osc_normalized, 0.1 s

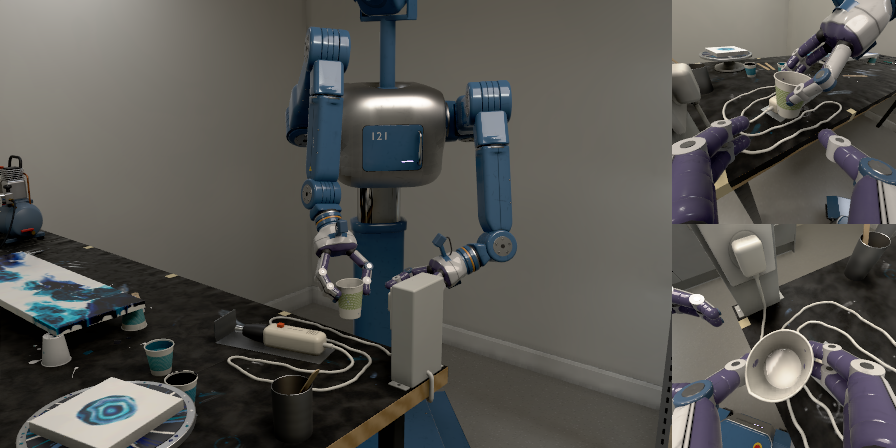R 573 -152 119, 63 20 -75, 31 -95 1, 50, tips 0 -37 145, 12 30 146, -12 29 146. L 562 -42 109, 17 -92 -34, -98 -19 1, 76, tips 0 47 146, 12 -46 147, -12 -46 147. Camera 1845 -261 586, -97 6 -25, 7 100 -1

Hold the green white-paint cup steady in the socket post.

[0.008, 0.028, -0.023, -0.002, -0.004, 0.003, 0.45, 0.000, 0.000, 0.000, 0.000, 0.000, 0.000, 0.000, 0.000, 0.000, 0.001, -0.001, -0.006, 0.000, 0.000, 0.000, -0.21, 0.000, 0.000, 0.000, 0.000, 0.000, 0.000, 0.000, 0.000, 0.000]
